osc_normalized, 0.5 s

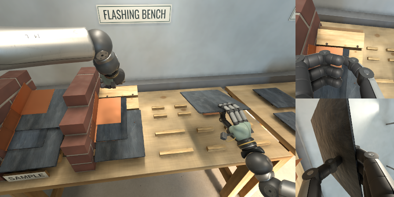R 550 -433 279, 91 9 40, -39 -8 92, 0, tips 0 -13 141, 23 4 146, 0 4 146, -23 4 146. L 742 21 340, 70 -5 -71, -6 -100 2, 0, tips 0 0 145, 23 -11 108, 0 -11 108, -23 -11 108. Base. Head -10 35. Camera 142 -19 667, 80 -14 -58, -18 -98 0

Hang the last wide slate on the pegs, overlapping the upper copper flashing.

[0.282, 0.735, 0.038, 0.004, -0.008, 0.003, 1.00, 0.000, -0.007, 0.007, 0.000, 0.000, 0.000, 0.000, 0.000, 0.000, 0.000, 0.000, 0.000, 0.000, 0.000, 0.000, 0.000, 0.000, 0.000, 0.99, 0.000, 0.000, 0.000, 0.000, 0.000, 0.000, 0.000, 0.000, 0.000, 0.000, 0.000, 0.000, 0.000, 0.000, 0.000, 0.000, 0.000]
